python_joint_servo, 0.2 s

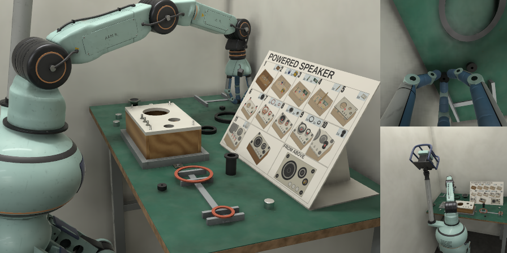R joints -20 59 39 -7 71 -108, 640 219 36, 5 -5 -100, -64 76 -7, 15, tips 0 -15 146, 15 8 146, -13 8 147. Torso joints 208. Base. Camera -87 -1248 481, 33 89 -32, 94 -34 0
arm.servo_j([-0.344, 1.030, 0.674, -0.131, 1.242, -1.891])
arm.gripper.move(0.015)
arm.move_thumb(0.000, -0.015, 0.146)
arm.move_index(0.015, 0.008, 0.146)
arm.move_middle(-0.013, 0.008, 0.147)
torso.move(0.208)
base.move(0.000, 0.000, 0.000)

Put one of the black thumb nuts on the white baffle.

arm.servo_j([-0.333, 0.901, 0.793, -0.128, 1.251, -1.895])
arm.gripper.move(0.001)
arm.move_thumb(0.000, -0.002, 0.140)
arm.move_index(-0.001, -0.001, 0.137)
arm.move_middle(0.004, -0.002, 0.136)
